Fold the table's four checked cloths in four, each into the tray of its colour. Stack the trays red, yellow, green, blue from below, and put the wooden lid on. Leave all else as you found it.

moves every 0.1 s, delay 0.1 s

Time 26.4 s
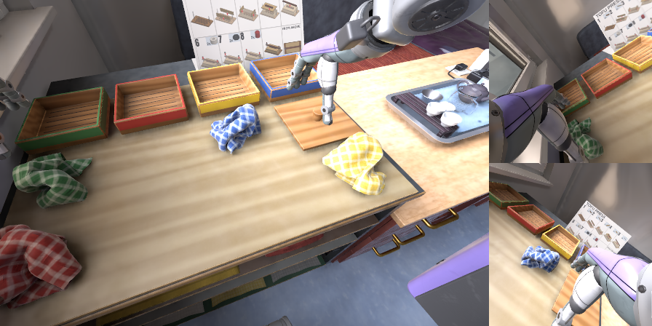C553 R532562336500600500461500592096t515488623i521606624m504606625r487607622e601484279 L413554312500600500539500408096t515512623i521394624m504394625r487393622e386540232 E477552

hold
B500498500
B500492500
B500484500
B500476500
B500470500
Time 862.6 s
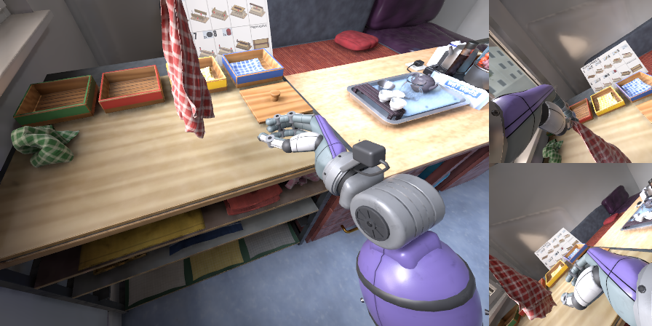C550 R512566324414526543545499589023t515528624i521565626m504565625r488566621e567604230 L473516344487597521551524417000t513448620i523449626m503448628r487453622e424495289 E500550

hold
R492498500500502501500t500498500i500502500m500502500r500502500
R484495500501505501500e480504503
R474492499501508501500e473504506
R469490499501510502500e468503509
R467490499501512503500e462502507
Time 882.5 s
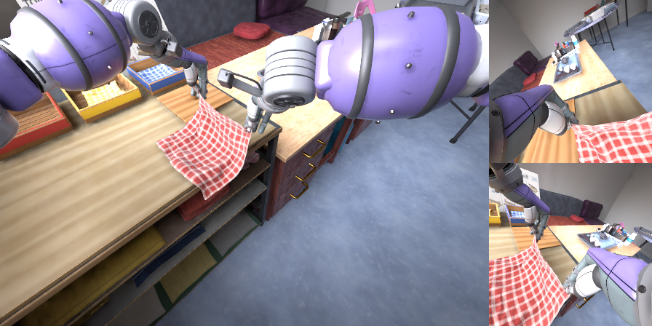C550 R504581345475597505517500599000t512545624i521548625m504551627r487547622e583523293 L472582380506600496449500414000t513447620i523451625m503447628r487453622e421535296 E500550

hold
hold
R497500497501501500500 L497500497
R495499494 L494500494501501499500
R491500491502502499500 L490500491502502498500
R489500489504503499500 L488499489503503497500
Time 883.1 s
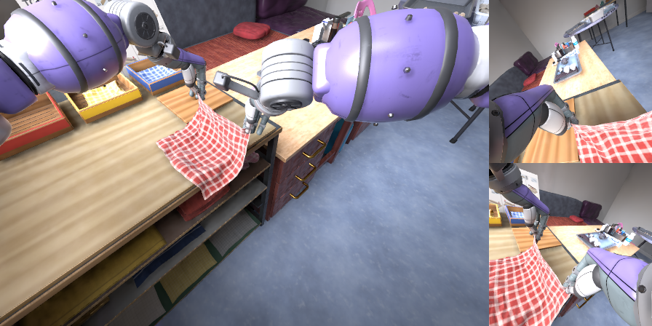C550 R503581344475597506518498598000t512545624i521548625m504551627r487547622e582523293 L470582378507600497448501415000t513447620i523451625m503447628r487453622e419535295 E500550

R488501487504504499500 L488499488503504497500
R488500487504504499500 L487500488503503497500
R488501488504503499500e485499506 L488501488504502497500
R487502488505502499500e486499505 L487502488504501497500e478502485
R488504487505502499500e486501505 L488503487504501496500
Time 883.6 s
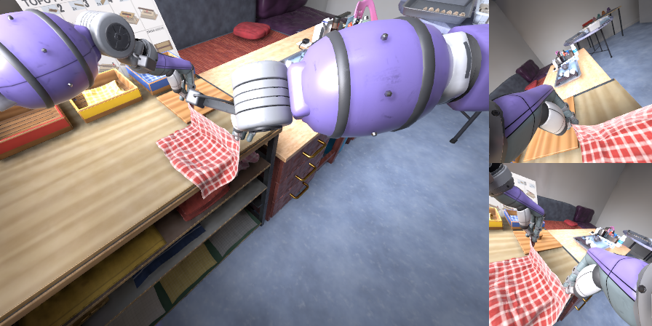C550 R497581338477596515524491597000t513545624i521548625m504551627r487547622e576522295 L464581372512599504444510417000t513447620i523451625m503447628r487453622e408537288 E500550

R488504487505502499500 L488503488504500496500
R489508488504501499500 L488508488504500497500
R489508489505501499500 L488508489504500497500
R489508489505501499500 L490509489504500497500
R489509489505502499500 L490509489504500497500
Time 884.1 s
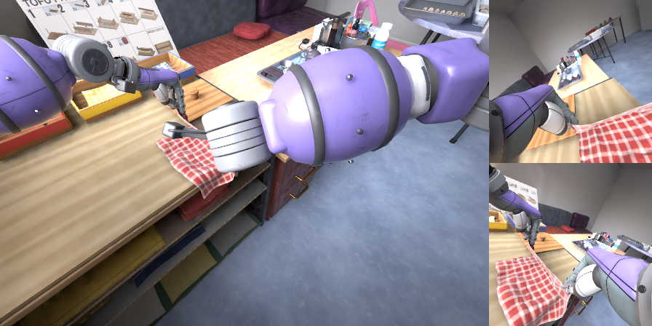C550 R491585332479595524526482595000t512545624i521548625m504551627r487547622e569526298 L458585366517598511445519418000t513447620i523451625m503447628r487453622e398539280 E500550

R490510489505502499500 L490510489504500497500
R490512489506501498500 L490511490505499496500
R491513490505501498500e479509503 L490513491505499496500
R492513492505502499500e482507503 L491514491504500497500
R493513493505502499500 L493514492504500497500
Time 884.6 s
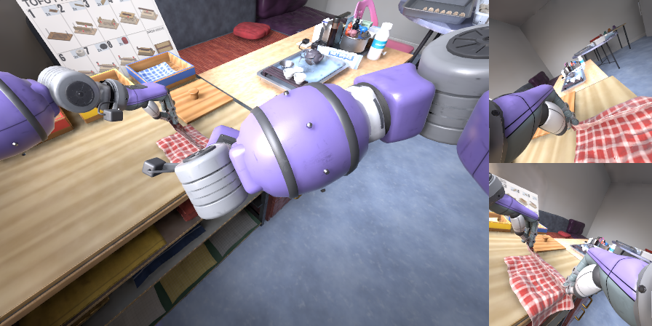C550 R486590327482593533528473592000t513545624i521548625m504551627r487547622e559530300 L453590362523595519448529420000t513447620i523451625m503447628r487453622e391543271 E500550

R494514493505501499500 L494513494504500497500
R495516494504501499500 L495515494503500498500
R496516495503501499500 L495516495503500498500
R497513497502501499500 L497514497502500498500
R498509498502500500500 L498510498
